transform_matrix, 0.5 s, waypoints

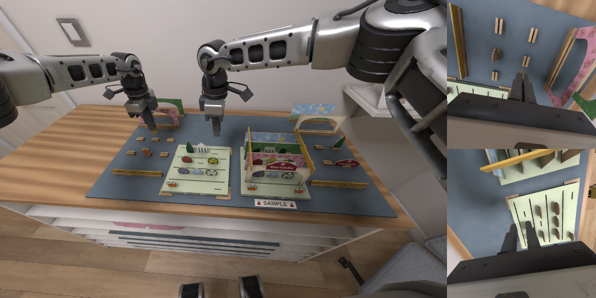R 505 -24 993, 1 0 -100, -99 17 -1, 18. L 600 217 955, 0 0 -100, 99 -16 0, 2. Base. Head -6 46. Camera 120 -8 1300, 69 -7 -72, -10 -100 0
right matrix: -0.166 -0.986 0.006 0.505 -0.986 0.167 0.003 -0.024 -0.004 -0.006 -1.000 0.993; gripper: 0.018
left matrix: 0.163 0.987 0.003 0.600 0.987 -0.163 0.001 0.217 0.002 0.003 -1.000 0.955; gripper: 0.002
base: 0.000 0.000 0.000
head: -0.098 0.801

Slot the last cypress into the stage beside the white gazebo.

right matrix: -0.166 -0.986 0.003 0.499 -0.986 0.166 0.002 -0.213 -0.002 -0.003 -1.000 1.010
left matrix: 0.164 0.986 0.002 0.487 0.986 -0.164 0.000 0.075 0.000 0.002 -1.000 0.964; gripper: 0.000
